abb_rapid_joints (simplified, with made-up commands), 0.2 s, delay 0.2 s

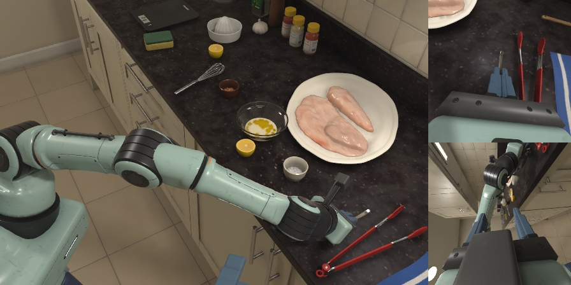R joints -8 40 -15 87 79 80 -48, 497 -2 1078, 10 99 -9, 13 -10 -99, 60. L joints -16 68 -33 45 137 -44 80, 692 270 930, 51 57 -64, 75 -66 0, 4. Torso joints 339. Camera 551 -339 1722, -19 68 -70, 96 26 0
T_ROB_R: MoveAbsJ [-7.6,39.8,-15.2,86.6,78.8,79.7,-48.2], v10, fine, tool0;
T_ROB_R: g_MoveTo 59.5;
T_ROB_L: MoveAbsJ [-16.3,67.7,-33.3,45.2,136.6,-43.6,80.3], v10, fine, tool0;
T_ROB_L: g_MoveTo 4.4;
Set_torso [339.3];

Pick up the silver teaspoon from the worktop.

T_ROB_L: MoveAbsJ [-17.8,63.8,-33.3,49.9,135.5,-41.5,79.2], v100, fine, tool0;
T_ROB_L: g_MoveTo 0.0;
